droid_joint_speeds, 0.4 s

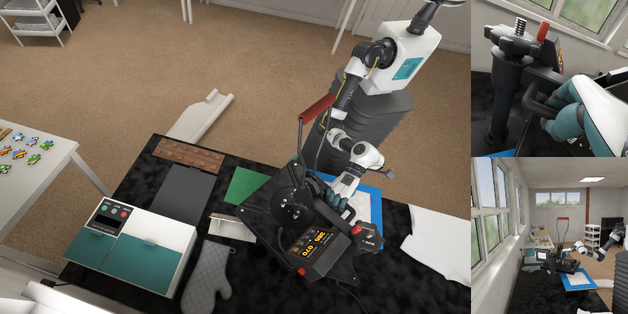R joints 22 22 99 -17 -77 62, 551 -454 290, 41 -12 -91, 45 -84 31, 0, tips 15 34 123, 21 48 124, 4 44 124, -12 46 122, -27 49 109. Torso joints 426. Base. Camera 808 -934 1124, -54 15 -83, 20 98 4

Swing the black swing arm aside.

[0.00, -0.01, 0.01, -0.01, 0.00, 0.00, 1.00, 0.008, 0.067, -0.031, -0.003, -0.037, -0.018, 0.002, -0.020, -0.010, 0.000, 0.000, 0.000, 0.000, -0.002, -0.001, 0.000, 0.000, 0.000, 0.000]
